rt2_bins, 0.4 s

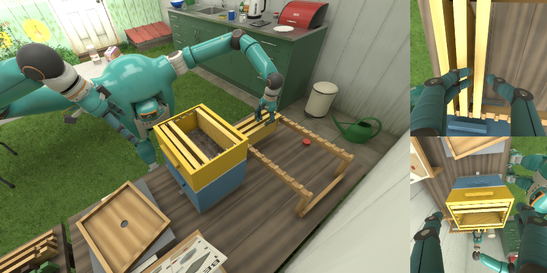R 459 -161 1185, 0 37 -93, -100 2 0, 126, tips 0 -75 146, 12 74 146, -12 74 147. L 499 451 890, -9 0 -100, 100 -1 -9, 27, tips 0 23 145, 12 -22 146, -12 -22 146. Base. Camera 949 -186 1528, -61 37 -70, 58 81 -8

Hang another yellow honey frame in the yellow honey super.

0 128 128 128 128 128 128 0 128 128 128 128 128 128 128 128 128 129 129 109 128 130 130 199 128 128 128 128 128 128 128 128 128 128 128 128
